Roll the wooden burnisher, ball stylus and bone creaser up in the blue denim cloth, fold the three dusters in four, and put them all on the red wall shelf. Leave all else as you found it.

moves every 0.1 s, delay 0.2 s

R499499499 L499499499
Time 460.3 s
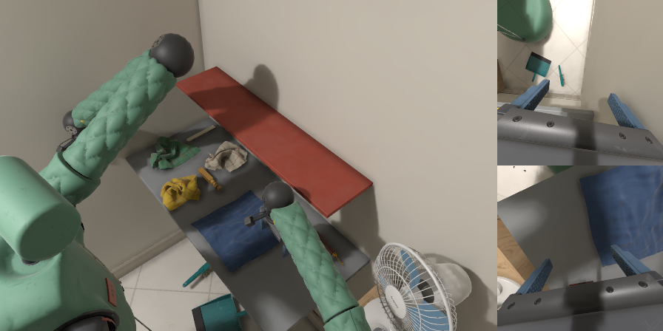C546 R516760418500600500447500585110e556719299 L347769507500600500447500585110e441636485

hold
B499500500
R500498499 B498499501
B497499501
B496499501
B495498501
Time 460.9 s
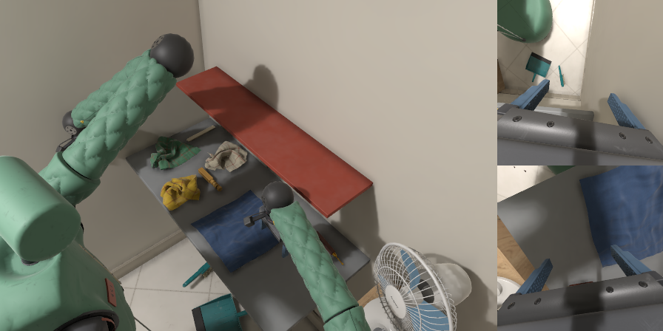C546 R516760418500600500447500585110e555719299 L346769506500600499447501585110e441636485

B495498502
B494498502
B493497502
B492497503
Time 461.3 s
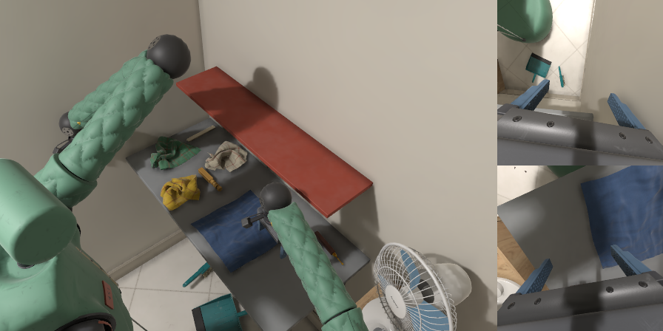C546 R514760417500600500446500584110e554719299 L344769505500600500446500584110e439636483

B491497503
B491497503
B491497503
B490496503
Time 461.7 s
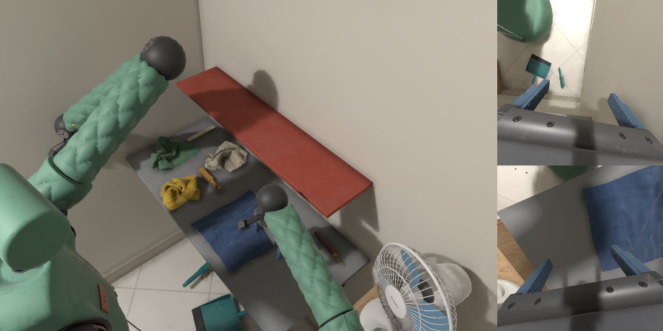C546 R512760415500600500446500584110e552719297 L341769502500600500446500584110e436636481

B489496503
B489496504
B490496504
B490496503
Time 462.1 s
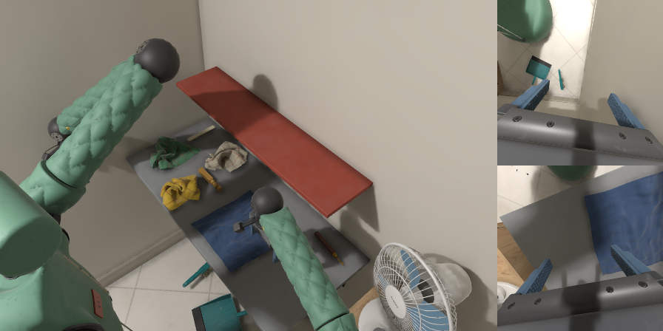C546 R508760413500600500445500584110e550719295 L337769498500600500445500583110e432636478

B490497503
B489497503
B489496503
B490496503
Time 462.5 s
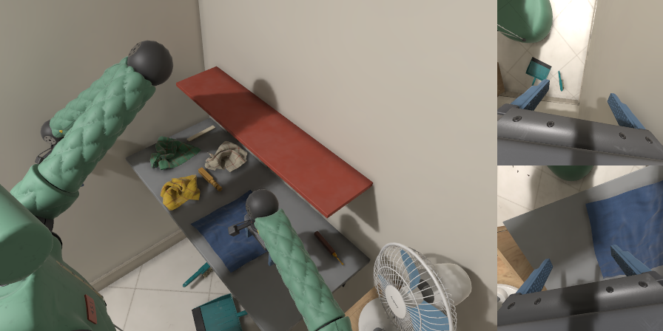C546 R505760411500600500444500583110e548719293 L332769494500600500444500583110e428636475

B491497503
B491497503
B492497503
B493497503
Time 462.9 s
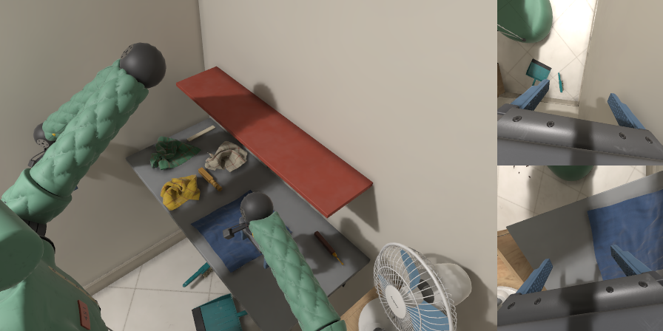C546 R501760408500600500444500583110e546719292 L328769490500600500443500582110e424636472

B493498502
B493498502
B495498502
B496498501
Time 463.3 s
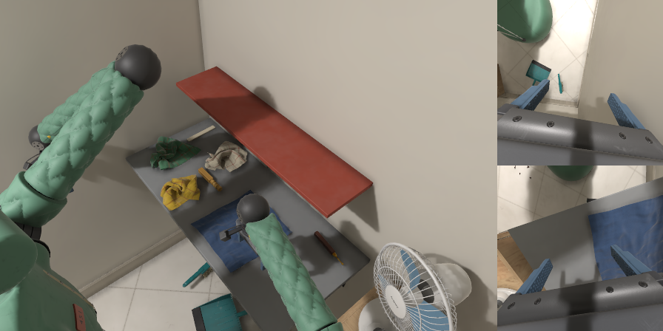C546 R499760407500600500443500582110e544719290 L325769487500600500443500582110e421636470

B497499501
B497499501
hold
hold
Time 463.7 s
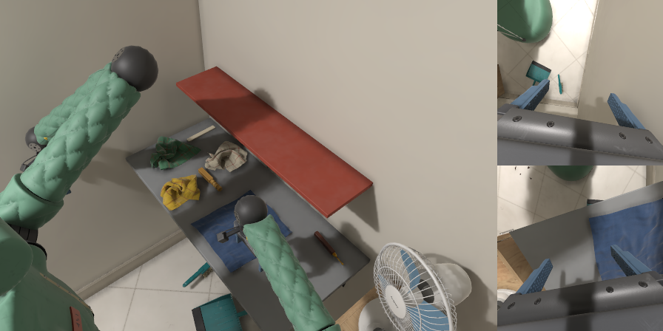C546 R498760406500600500443500582110e543719289 L324769485500600500442500582110e419636468

hold
hold
hold
hold
hold
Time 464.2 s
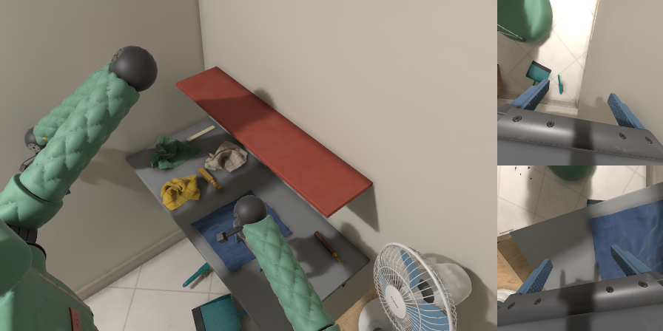C546 R497760405500600500443500582110e543719289 L323769485500600500442500582110e419636468

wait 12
R501499499501501500500
R503500500501503500496
R507502502502507500500
R510504504503511500491
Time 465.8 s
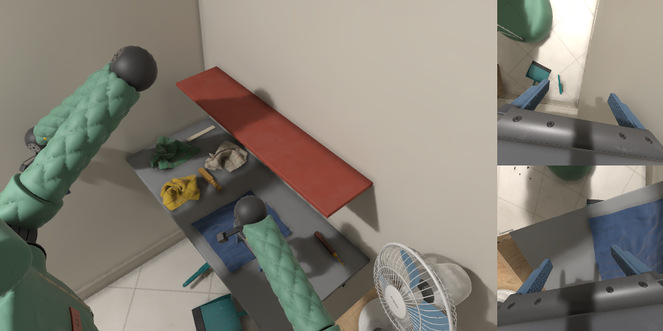C546 R498760406500600500443500582110e543719289 L323769485500600500442500582110e419636468

R513505505504514499500
R515506505505515499496
R515506505505515499500
R516506505505515499495
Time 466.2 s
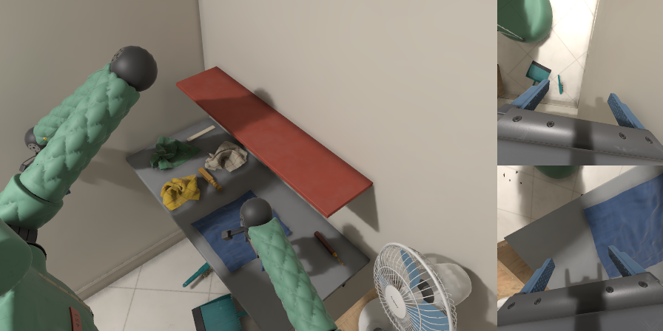C546 R502762408501600505458496591097e543721287 L323769485500600500442500582110e419636468

R516506506505516500500
R516506505505516500496
R516506506505515499500
R516505506505515499495
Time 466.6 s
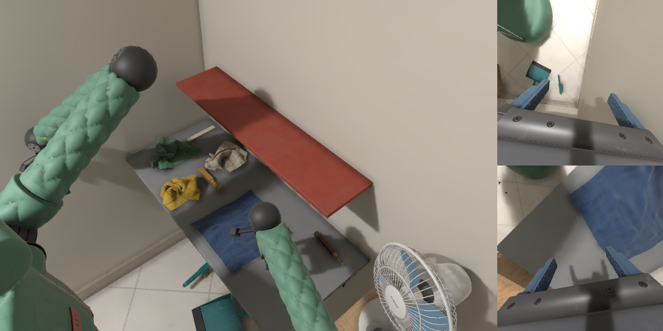C546 R509765410503599511479490597088e542724284 L323769485500600500442500582110e419636468

R516505506505516499500
R515505505505516499496
R516506505505516499500
R516506505505515500496
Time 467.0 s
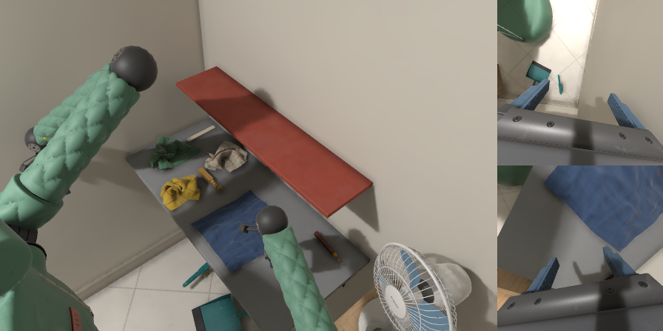C546 R516768413507598517502483599079e542727282 L323769485500600500442500582110e419636468

R516505506505515500500
R516505506505515499495
R516506505505516499500
R516506505505516499496
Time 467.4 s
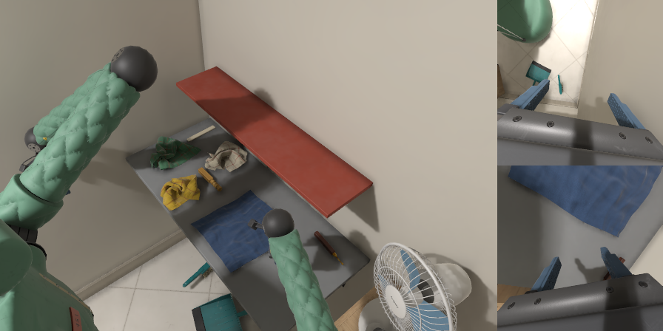C546 R523771416511597522523476594070e541730281 L323769485500600500442500582110e419636468

R516505505505516499500
R516505505505515499495
R516505505505515499500
R516505505505515499496
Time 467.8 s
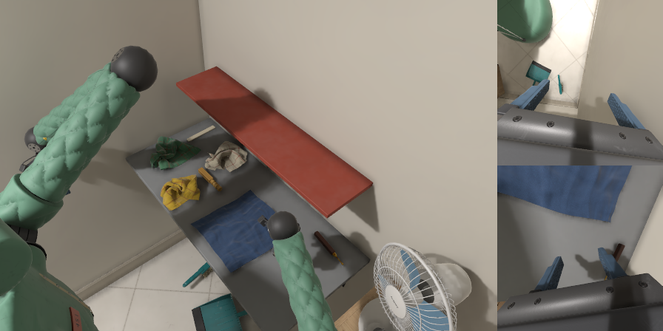C546 R530774419518595525544470585061e541733281 L323769485500600500442500582110e419636468

R516505505505516499500
R516505505505516499495
R516506505505515499500
R516506504505515499496
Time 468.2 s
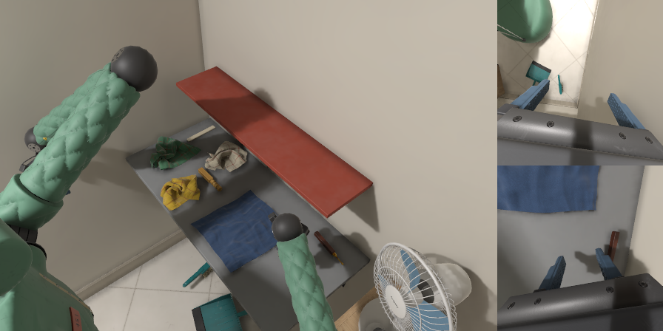C546 R537777421524593527561464570052e540736282 L323769485500600500442500582110e419636468

R515505504505514500500
R514504503504513500500
R509502502503509499500
R505500501502505499500
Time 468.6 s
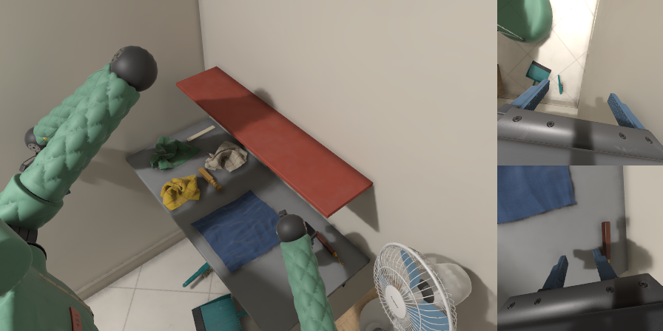C546 R544780423530591527574460553048e539739283 L323769485500600500442500582110e419636468

hold
R500499500500501500500
hold
hold
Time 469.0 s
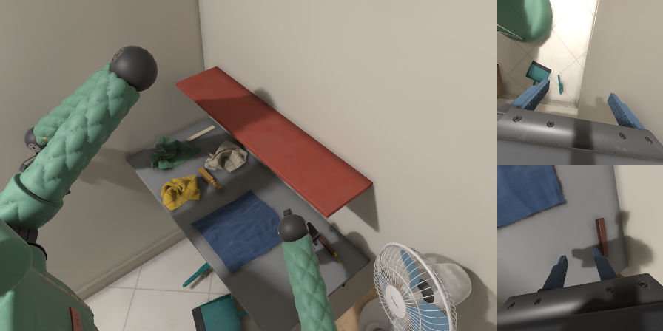C546 R546780424533591527577458547048e539741284 L323769485500600500442500582110e419636468

hold
hold
R499497498
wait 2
R499498499
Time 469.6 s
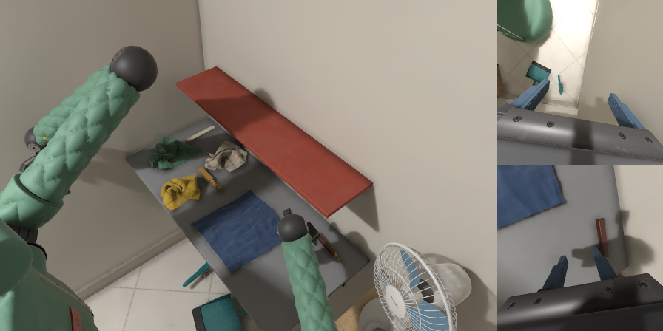C546 R546780424533591526578458547048e539741284 L323769485500600500442500582110e419636468

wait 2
R501499500499500499500
R503500501497500499497
R507501504493500498500
R511503507489501496500
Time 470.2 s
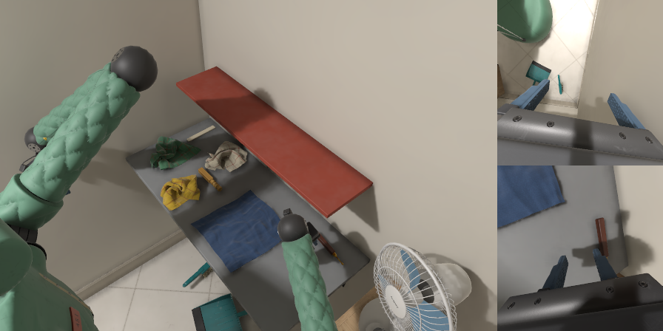C546 R546780424533591526578458547048e539740284 L323769485500600500442500582110e419636468

R515504510487501495500
R516504511486501495495
R517503510485501496500
R517503509485501497500
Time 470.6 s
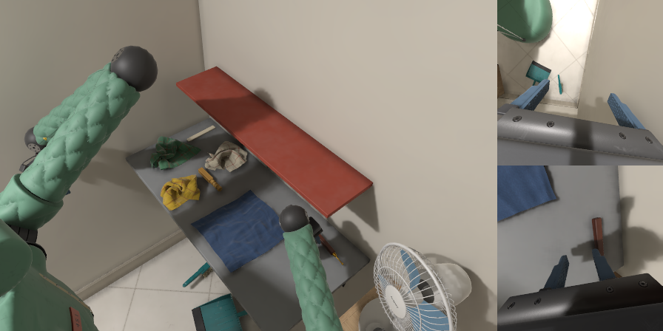C546 R551782427538592513576461552045e539737294 L323769485500600500442500582110e419636468

R517503509486502500500
R515504509487503503500
R513503509488504506500
R511502507490504506497
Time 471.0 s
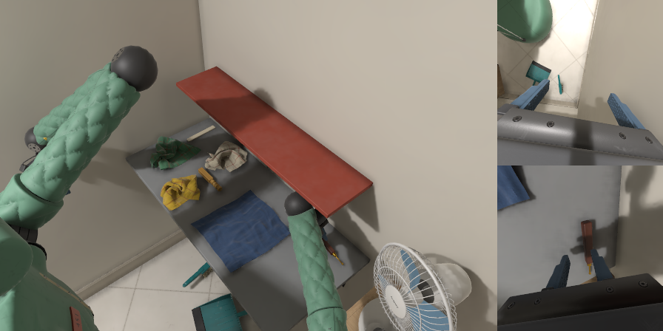C546 R558784431541591493576470558040e539733309 L323769485500600500442500582110e419636468

R508502504493503505500
R505501501496502503500
R502499500
hold
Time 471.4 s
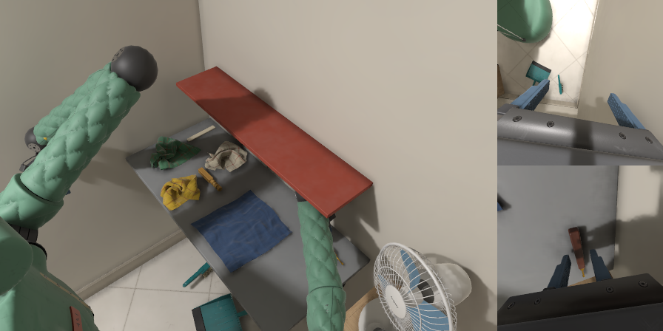C546 R563786435533592477581485557037e536731321 L323769485500600499442501582110e419636468

hold
hold
hold
R499500499
R499501498
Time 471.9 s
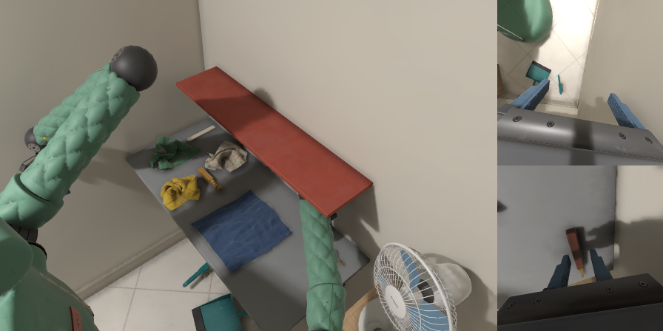C546 R564786435532592476581487557037e536731322 L323769485500600500442500582110e419636468

R498502497
R498503497
R498503498
R499503499
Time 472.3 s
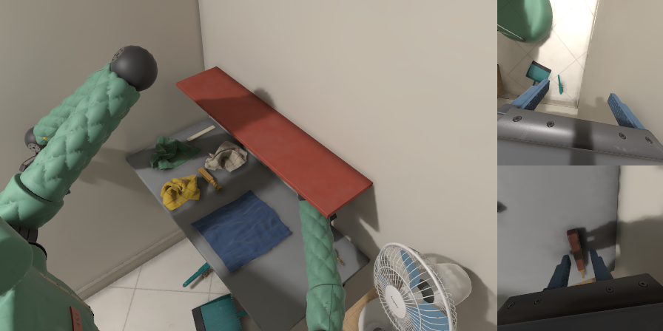C546 R563787435532592476581487557037e536731322 L323769485500600499442501582110e419636468

R500503499
R500503499
R500502499
R500498499
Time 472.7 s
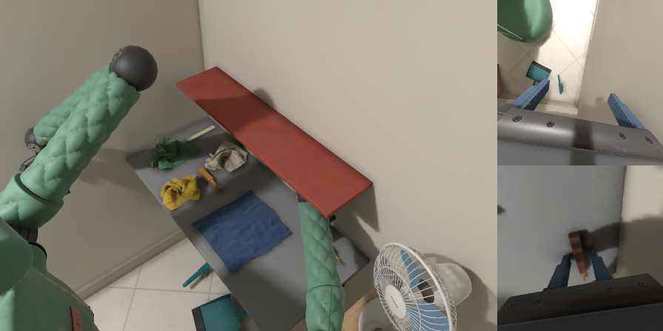C546 R563789435532592476581487557037e536732322 L323769485500600500442501582110e419636468

hold
hold
R499499498
hold
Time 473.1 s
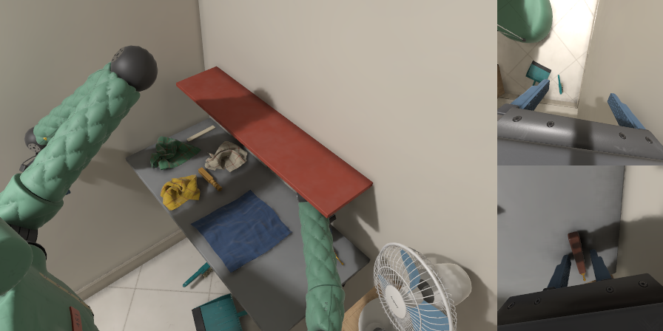C546 R563789435532592476581487557037e536732322 L323769485500600499442501582110e419636468

hold
R500499499500500500482
hold
hold
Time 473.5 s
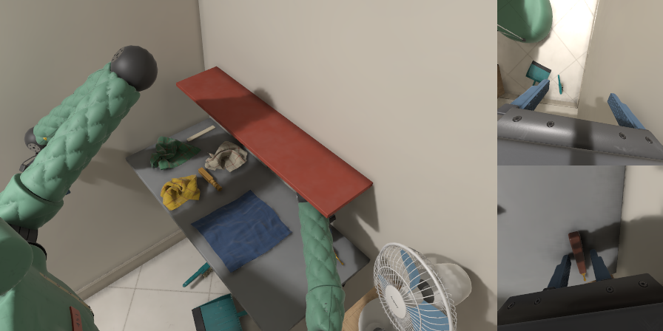C546 R563789435532592476581487557037e536732322 L323769485500600500442501582110e419636468

hold
R499498499500500500481
hold
hold
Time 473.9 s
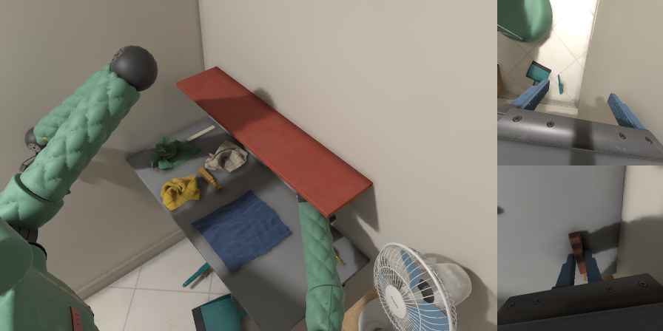C546 R563789435532592476581487557015e536732322 L323769485500600499442501582110e419636468

R500498498
hold
hold
hold
hold
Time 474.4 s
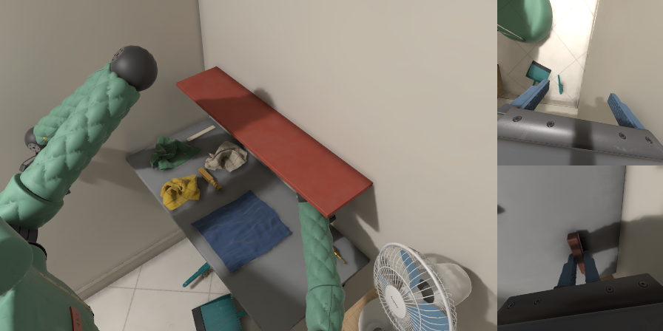C546 R563789435532592476581487557015e536732322 L323769485500600500442501582110e419636468

R499497499501499499500
R498495498502499498500
R496491497504498495500
R492488495505496493500
R483487492506494493500
R474488488507493493500
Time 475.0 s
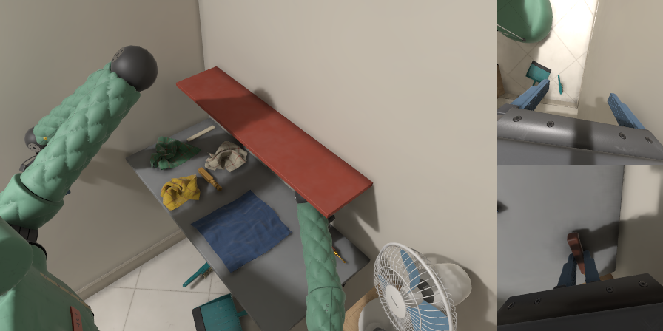C546 R562787435535591479580483558015e536732319 L323769485500600499442501582110e419636468

R465490484508492495500
R460491482507491496500
R460492484505489497500
R462494489503488498500
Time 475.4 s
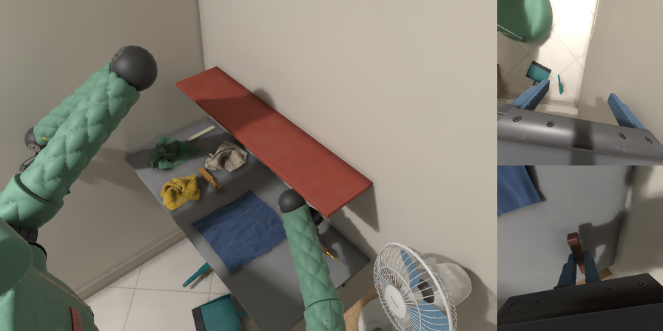C546 R553783430546589492571469563015e539731309 L323769485500600500442501582110e419636468

R466496496501487499500
R471497502498486500500
R474496506496485501500
R475496507495485501500
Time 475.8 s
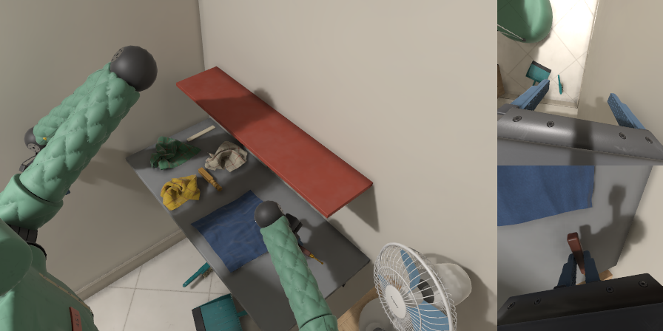C546 R537781426549587505558463572015e540731301 L323769485500600500442500582110e419636468

R474497508495484501500
R474497508495484500500
R474496508495484500500
R475496507495484501500
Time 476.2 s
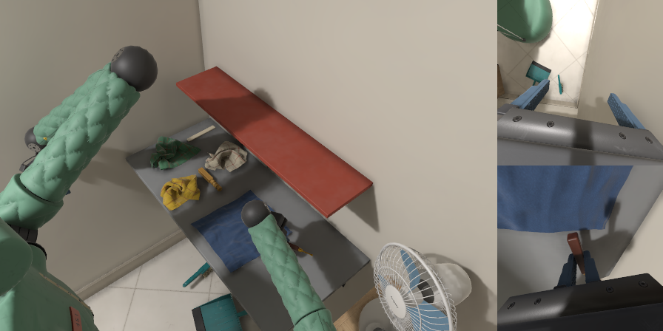C546 R526780429547588510541469586015e540729304 L323769485500600499442501582110e419636468

R475497507495484501500
R475498507496485501500
R474497508496485500500
R474497508495484500500
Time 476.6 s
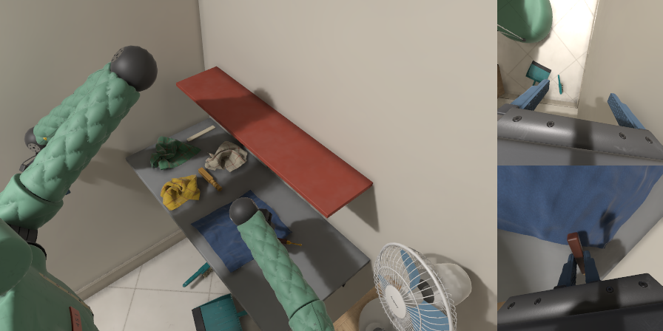C546 R516779432544589514520476595015e540726308 L323769485500600500442501582110e419636468

R475497508495484501500
R476498508495484501500
R478499508496484500500
R480500509496484500500
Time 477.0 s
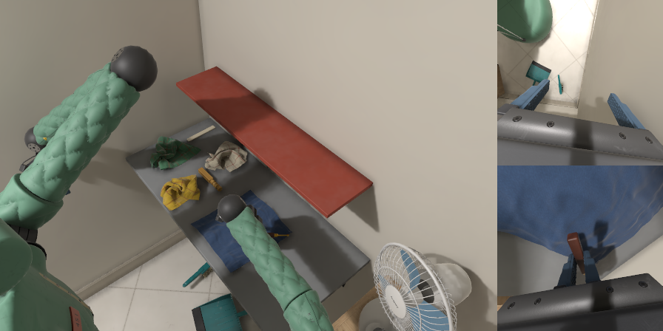C546 R505779436540590517498482598015e539724314 L323769485500600499442501582110e419636468

R482500511496485499500
R483501512496485499500
R484502511496484499500
R484503511496484499500
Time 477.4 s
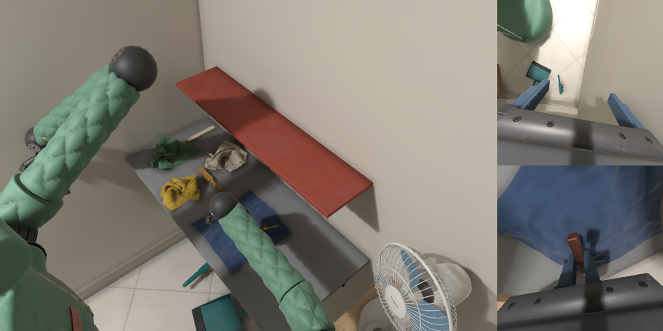C546 R496779440536591520475489596015e538722320 L323769485500600500442500582110e419636468

R484502511496484499500
R484502512496484499500
R485501511497486499500
R487501509497488500500
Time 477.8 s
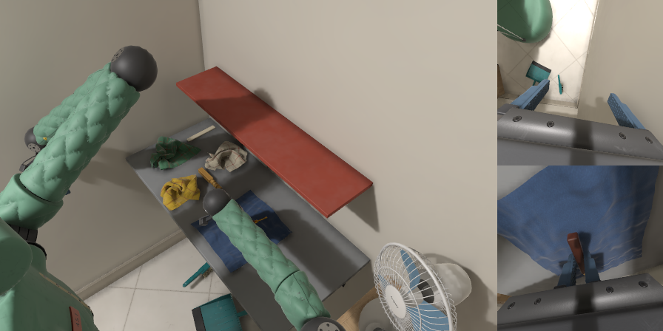C546 R490781445533592522454495589015e536720326 L323769485500600500442501582110e419636468

R491500505498491500500
R495499502499495500500
R498499500
R499499500500499500500
